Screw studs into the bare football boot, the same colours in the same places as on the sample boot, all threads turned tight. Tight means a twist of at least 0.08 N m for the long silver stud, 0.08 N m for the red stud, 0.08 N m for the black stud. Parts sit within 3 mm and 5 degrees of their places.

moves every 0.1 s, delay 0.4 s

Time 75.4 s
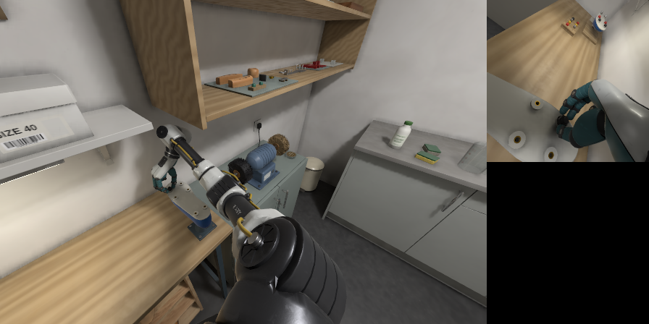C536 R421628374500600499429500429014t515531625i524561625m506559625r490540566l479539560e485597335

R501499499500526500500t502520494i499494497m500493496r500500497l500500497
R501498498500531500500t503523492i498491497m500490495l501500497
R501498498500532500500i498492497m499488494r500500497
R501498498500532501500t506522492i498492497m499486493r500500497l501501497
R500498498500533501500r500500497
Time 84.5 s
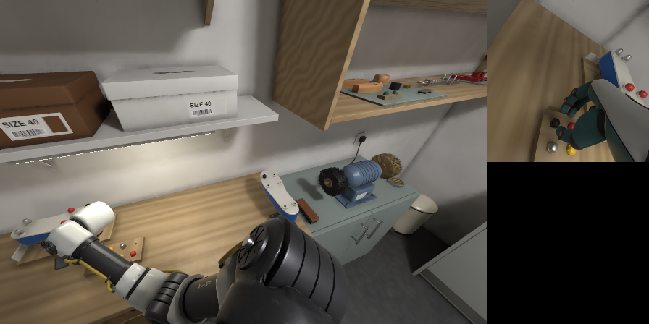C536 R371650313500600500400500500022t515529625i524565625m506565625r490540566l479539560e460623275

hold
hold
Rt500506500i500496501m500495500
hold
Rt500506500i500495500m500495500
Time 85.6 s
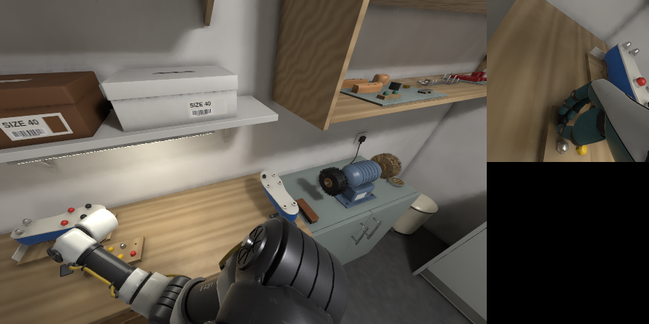C536 R371655313500600500400500500012t515533626i525560626m506559626r490540566l479539560e461624275

R500497499t501513497i499493498r500500497l501500497
R500495499r500500497l501501498
R500493499t501510497r500500497l501501498
R500490499t501508497i499494498m500496498r500500497l500500498
R501479499500501500500r500500497l500500498
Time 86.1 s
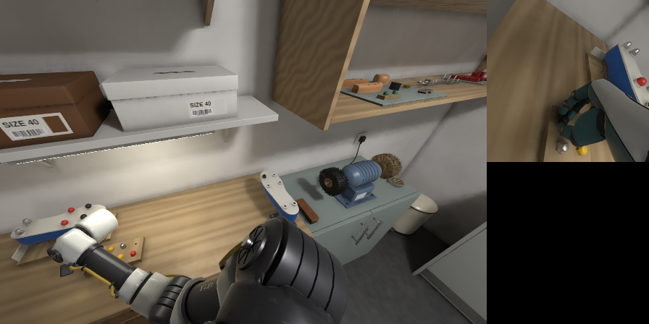C536 R371656312500600500400500500010t515535624i524560626m506559625r490540563l479539557e461624275

R504469501500502500500l500500498
R512466510500506500500i499495499r500501498l500501498
R521470519500511500500
R528474526500515500500
R532476529500517500500t501509498i499495498r499501499l500501499
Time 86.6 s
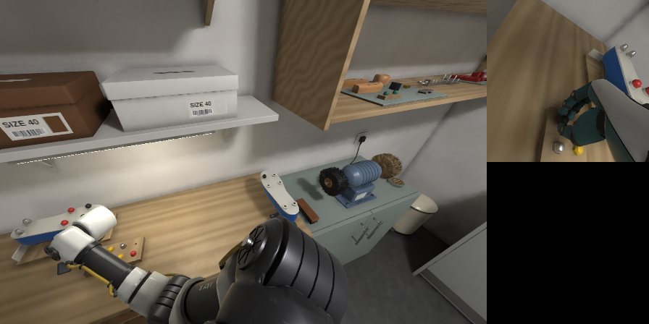C536 R371650313500600499400500501010t515534624i524560625m507559625r491540559l479540553e460623275

R533479530500518499500t501510497i499494498
R533479531500518499500t502512497m499495498
R533479531500518499500t502513496r500501499
R533480530500518500500t502511497
R533480530501518500500r500501499
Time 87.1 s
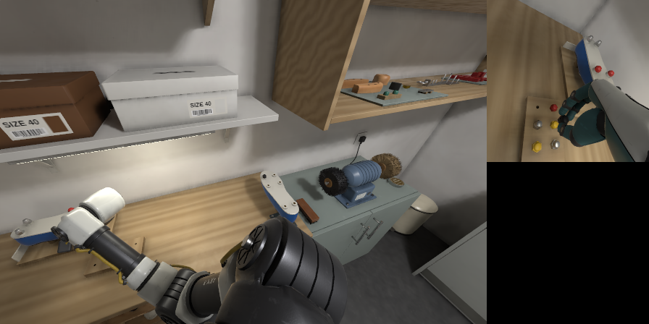C536 R383636324499600500403499524010t515534625i524560626m507559625r490541557l479542551e465625282

R534479531501518500500t501511497
R534479531500518499500t501512496i498493497
R532480529500517499500
R520487518500511500500
hold
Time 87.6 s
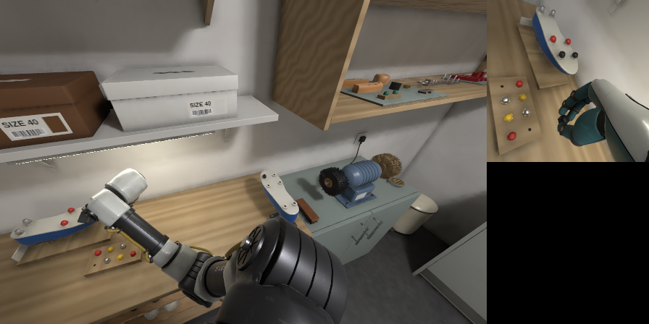C536 R400627340499600500415499553010t515535625i524560626m506559625r490542556l478542551e474627295

hold
hold
hold
R501498499
B499499493
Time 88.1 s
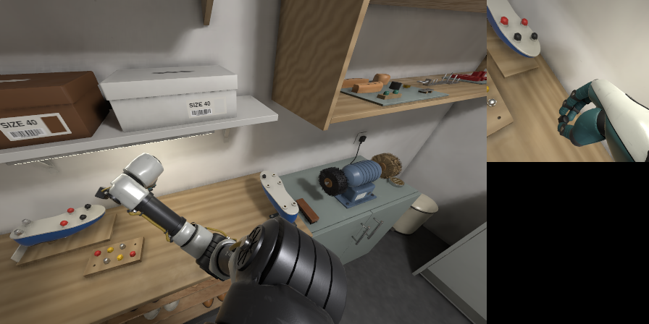C536 R410621350499600500427500569010t515535624i524560625m506559625r490543556l478542551e479625303

B497497482
B495495468
B492494455
B490493444
B488491434
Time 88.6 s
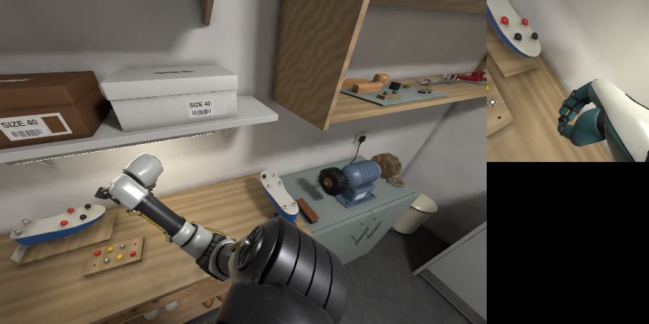C536 R411621350499600500427500568010t515535624i524560625m506559625r490543556l478542551e481625304

B488490427
B487490424
B487490422
B487490423
B487490425
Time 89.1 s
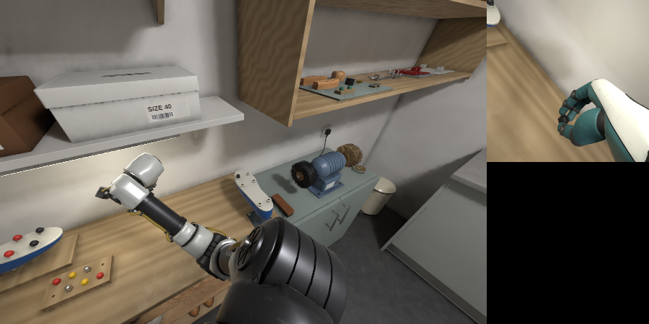C536 R411621350499600500427500568010t515535624i524560625m506559625r490543556l478542551e483625304

B488491432
B490492440
B492493450
B494494462
B496497477
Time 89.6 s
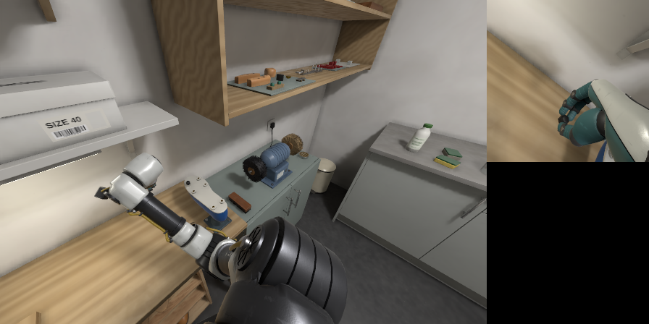C536 R410621350499600500427500568010t515535624i524560625m506559625r490543556l478542551e482625304

Rt500512497 B498499490
hold
hold
hold
hold
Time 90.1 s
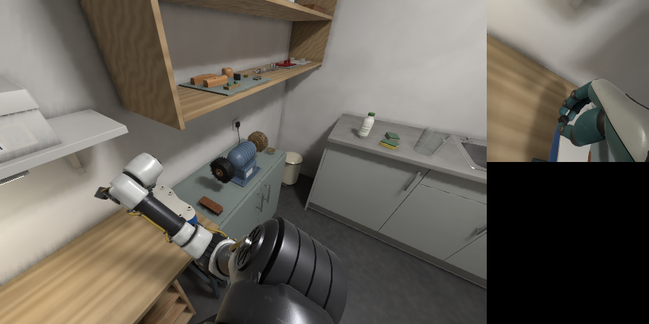C536 R410621350499600500427500568010t515535624i524560625m506559625r490543556l478542551e479625303

Rt501508497i499495499m500497499
hold
hold
hold
R501498518
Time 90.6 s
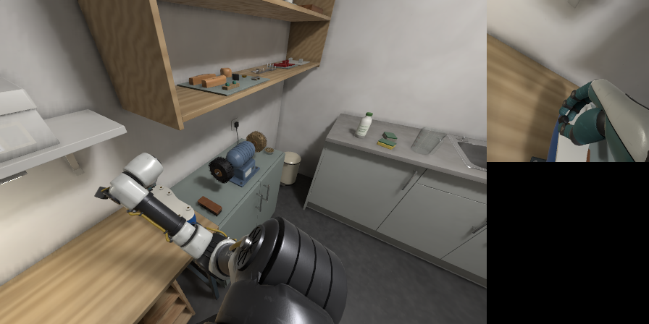C536 R410621350499600500427500568010t514535625i524560625m506559625r490543556l478542551e480625304

R502498538
R504498550
R504499549t501510497i499494498m500496498
R503498547t501511497i499493498m500495498
R502497543t501512497
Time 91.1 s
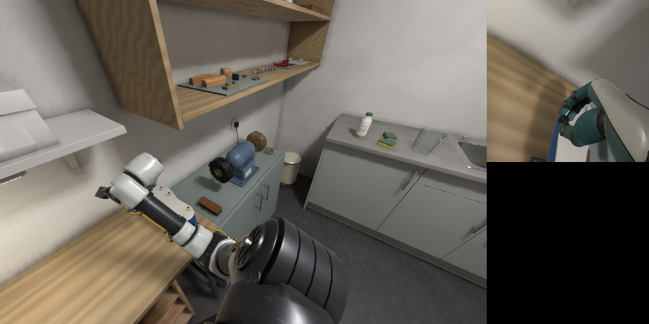C536 R411621355500600500427500568010t514534624i524560626m506559625r490543556l478542551e483622311

R502497527
hold
hold
R500497498
hold
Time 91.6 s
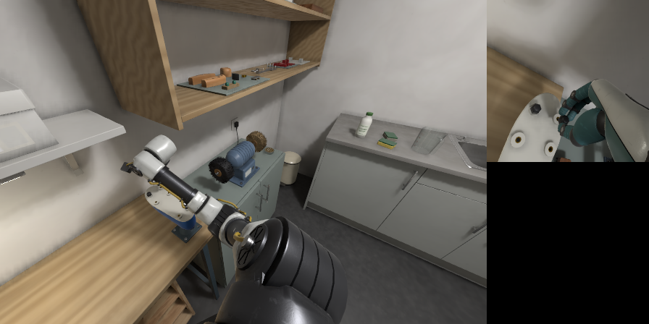C536 R412621379500600499427500568010t514535625i524559626m506559625r490543556l478542551e486613324

R500498499
R500500498500496500500t502514496i498492497m500494498
R499502496500489500500t502514495i498491497m500494497
R498503495500483500500
R498504495500481500500
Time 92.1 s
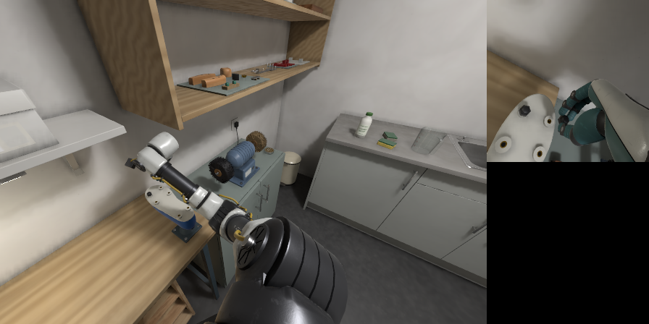C536 R412621380499600500427500568010t514535625i524560626m506559625r490543556l478542551e487613324

R498504495500481501500
R498504495500482501500
R498504496500482500500
R498505497500482500500
R499504497500485500500
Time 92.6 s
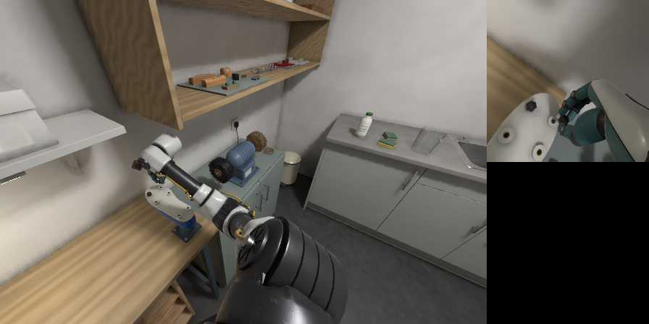C536 R411623379500600500413500550009t514535624i524559626m506559625r490543556l478542551e490611327

R500504498500490500500
R501502499500495500500
R501502499
R500500499500512501500
R500500499500533500500
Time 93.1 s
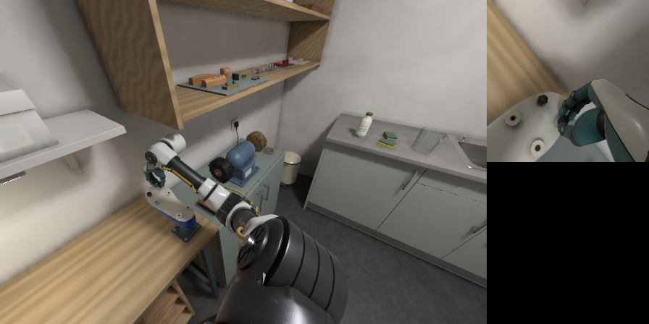C536 R410626377500600499402500522009t514535624i524559626m506559625r490543556l478542551e492609329

R500500498500550500500
R499500498501557500500
R499500499501557500500t503515496m500495499
R500500499500557499500
R500500499500558499500
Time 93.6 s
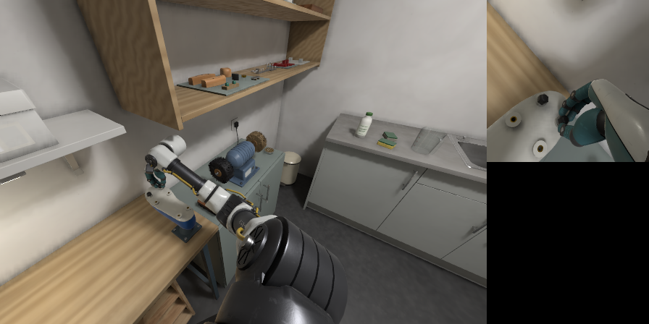C536 R410627378499600499411500546009t514534624i524559625m506558624r490543556l478542551e489614324

R500500499500558499500
R500500499501557499500
R500500499501557499500
R500500498501553499500
R500500498500546499500
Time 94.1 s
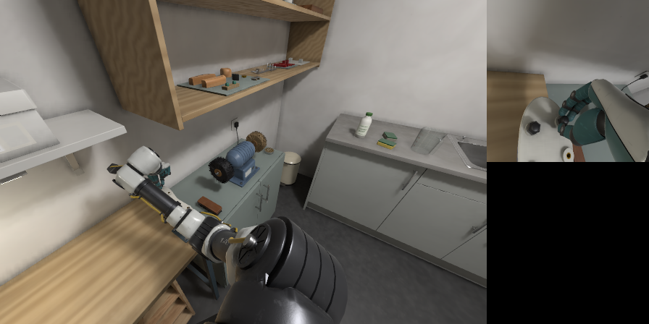C536 R410627378499600500491500600009t514534625i524558625m506558625r490543556l478542551e467615309

R500500498500540500500
R501498498500531500500t504516495
R501496498
R501495498500505500500t504513496i498493497m500496498
hold
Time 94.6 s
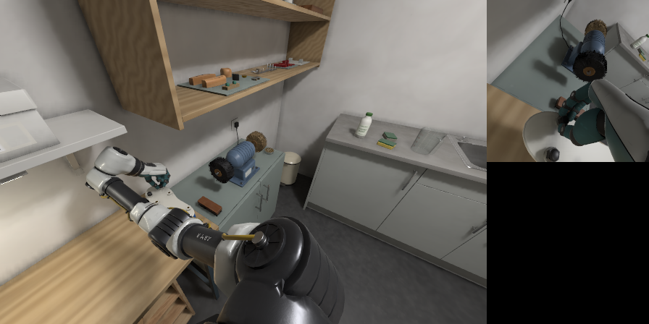C536 R410627378500600500572500569009t514534625i524558625m506558625r490543556l478542551e450596309

hold
Rt504515495i498491497m500495498
hold
Rt502512496i499493497m500496498
R501499499501499500500t500504499i500497499m500499499
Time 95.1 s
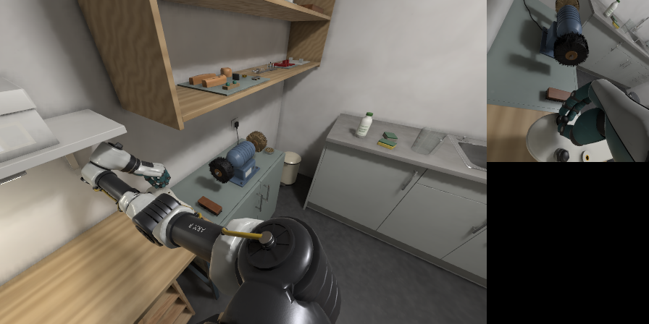C536 R410627377500600500585500553010t515534625i524559625m506558625r490543556l478542551e448591310

R501501499501498500500t500498500i500501500m500501500
R501501498500497500500t500497500i500503500m500503500
R501501499500494499500t500495500i500505500m500505500
R501500499500481499500t500494500i500507500m500507500r500500503l501498502
R500499499500468500500t500496500i500503500m500505500r500499504l500499503
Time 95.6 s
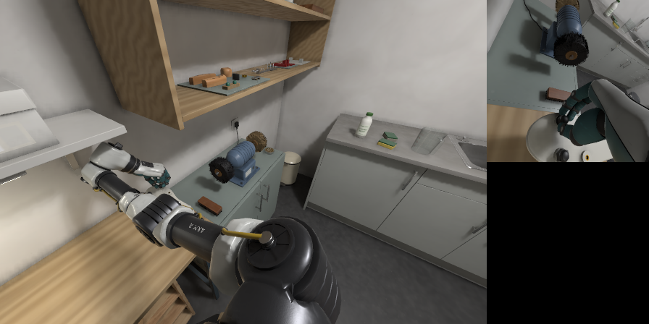C536 R410627378500600501584500554011t514534625i524560625m506559625r490543556l478542551e448592309

R501499498500459501500m500502500r500498507l501498506
R502498498500452501500t501500500r500499504l500499505
R502498498500446500500r500501503l500499502
R501498499500444500500r500500502l500500502
R500498499500443500500r500499503
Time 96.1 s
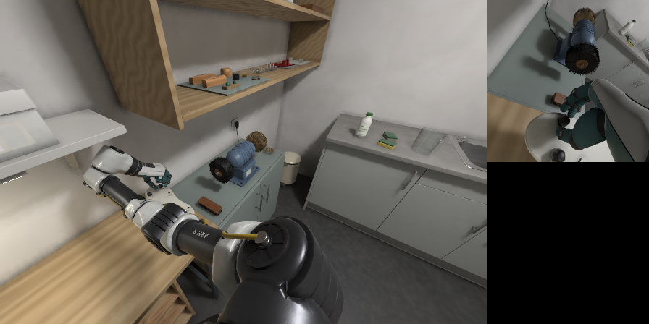C536 R410628378500600500563500578024t514528625i524566625m506566625r490542559l478541553e455604307

R500498499500443500500
R500498498500443501500l500500501
R500498498500442501500
R500498498500443501500
R501497499499444500500
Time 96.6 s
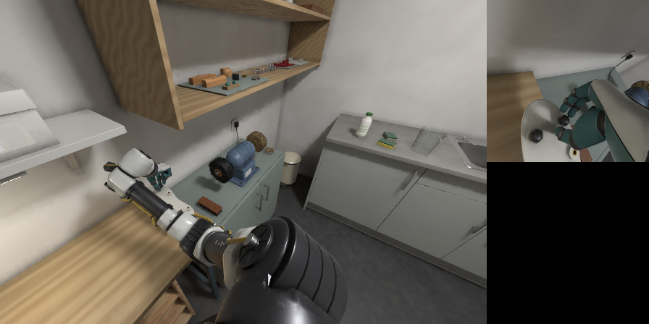C536 R410628378500600500473500596023t515528625i524566625m506566625r490540565l479539558e476618313

R501497499499446500500
R500497500499446501500
R500498499498449501500
R500497499498466501500
R500497498499486501500
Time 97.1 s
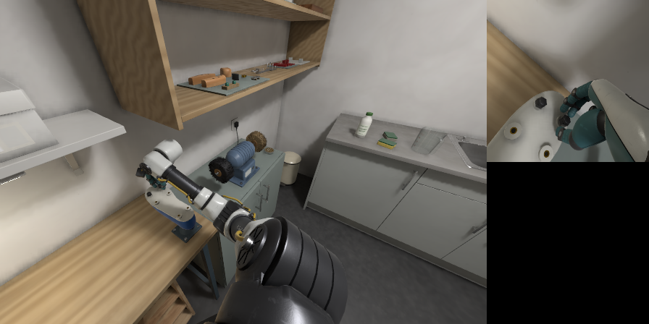C536 R410628377501600500404501529023t515528625i524566625m506566625r490540566l478539559e491610328

hold
R502497498500500500500
hold
R500498499
hold
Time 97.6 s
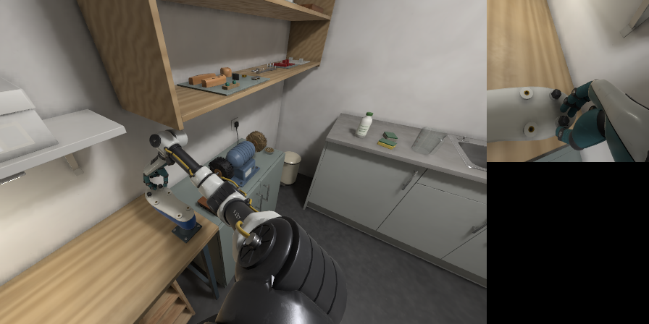C536 R410628377500600499404499471023t515528625i524566625m506566625r490540566l478539559e486602332

hold
R501498499500501500500t500506500i500495500m500495500
R501498499500502500500
R501498499500503500500t500506500i500495500m500495500
R500498498500507500500t500501499i500495500m500495500
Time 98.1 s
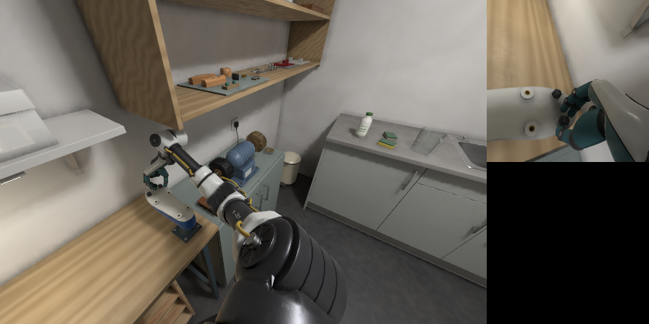C536 R410628377500600499404499471023t515528625i524566625m506566625r490540566l478539559e485602332

R500498498500523500500i500495500m500495500
R500499498501541500500i500495500m500495500
R501499498501552500500i499499500m500497500
R501498498500555500500t501507499i499498499m500498499
R501499498500557500500t501513497i499496498m500495497r500500497l501500498
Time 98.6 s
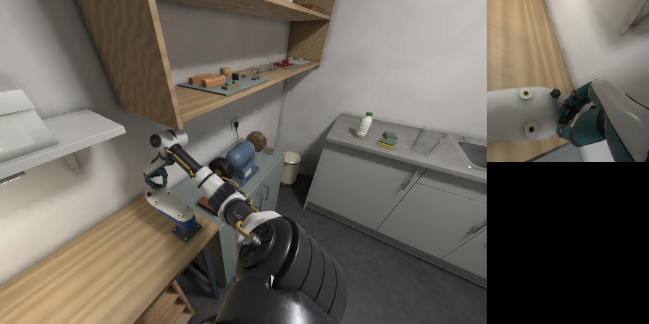C536 R410628377500600499402500479013t515531625i524559626m506559625r490540566l478539559e488604332

R500499499501558500500t501516495i499493497m500492495
R500498499501558499500t501514496r500500497l501501497
R500498498500558499500t501514496m499491496r500500497
R500498498500557499500m499491496r500500497l500500498
R500498498500557499500t502514496r500500497l500500498
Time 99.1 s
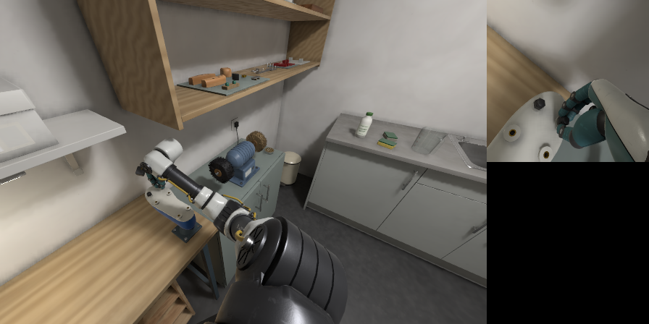C536 R410628378499600499425499566010t515533624i524556625m506558626r490540564l479539558e485617319

R501498498500557499500
R500498498500558498500r500501497l500501498
R500498498500551498500
R500498498500543499500
R500498498500538500500m500490496r500501498l500501498
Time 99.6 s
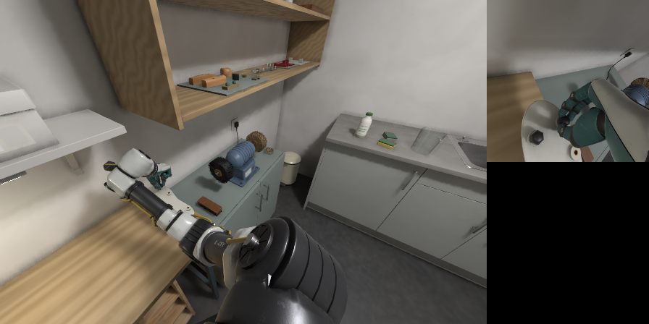C536 R410628378498600500516500599009t515533624i524556625m506558625r490540560l479540554e462612307

R500498498500527499500
R500498497500513499500
Ri498495499r499501499
hold
hold
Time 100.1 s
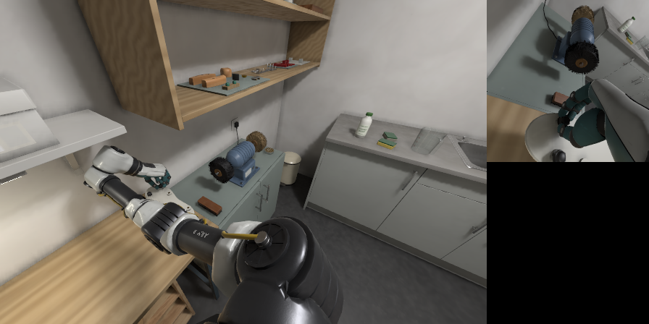C536 R410628378499600501582500558009t514533624i524555625m506559626r490541557l478542552e448592310

R500498498499498500500t502509498i499496499m500492497
R500498498499497500500t500502499i500499499m500498499
R501498498499497500500t500498500i500501500m500501500
R501498498499494500500t500496500i500503500m500504500
R501498498500481500500t500494500i500508500m500507500r500499501l500500501
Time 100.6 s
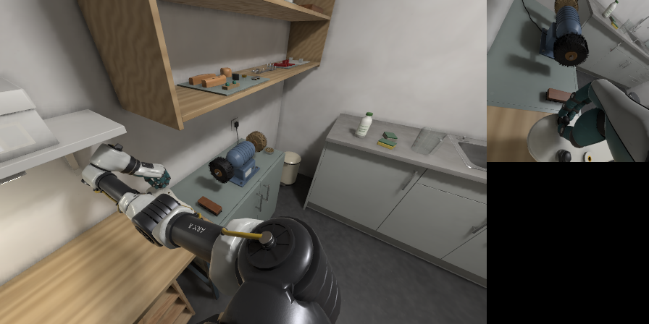C536 R410628378500600502585499553010t514533624i523556626m506559626r490542556l478542551e447591309

R501499498500467500500i500509499m500507499r500499504l501498503
R502499498500457500500t500499500i500506500m500503499l501497504
R502498499500450500500t501501500i500502500m500500499r500499506l500499504
R501498499500445500500l500500503
R500498499500443500500i500499500m500499500r500500504l500500503
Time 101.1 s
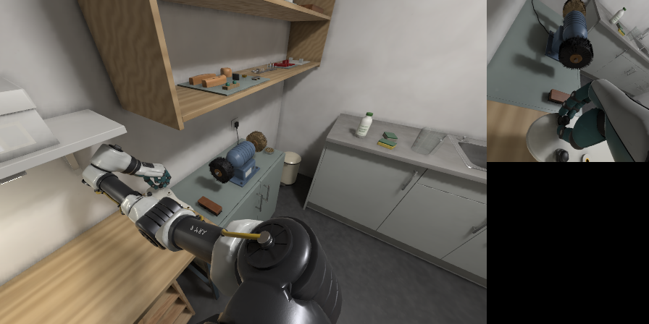C536 R410628378500600501573499568020t514528624i524562626m507565626r490542556l478542552e452600308

R500498499500443501500r500500502
R500498498500444501500r500500502l500500502
R500498498500443500500r500500502
R500498499500442500500l501500501
R501497499499443501500
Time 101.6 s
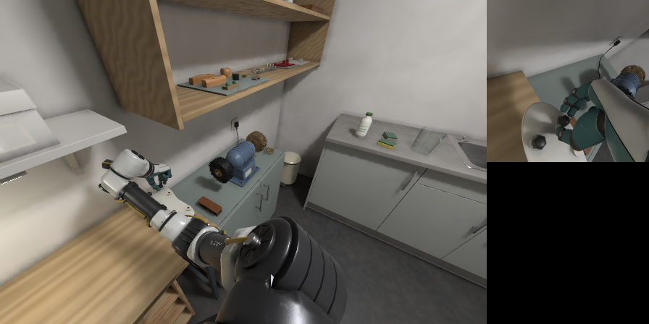C536 R410628378500600500490500599023t515528624i524566625m507566625r490540564l478540557e472617310

R501497499498445501500
R501497499499445500500
R500497499499447501500
R500497499499451501500
R500497499498468501500
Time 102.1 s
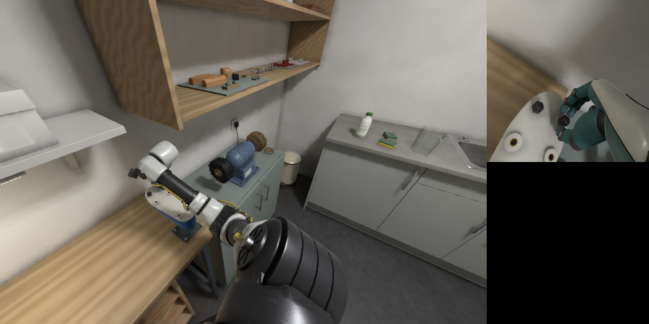C536 R410628378500600500411500545023t515528624i524565625m507566625r490540566l479540559e491612326

hold
hold
R501497498500500500500
hold
hold
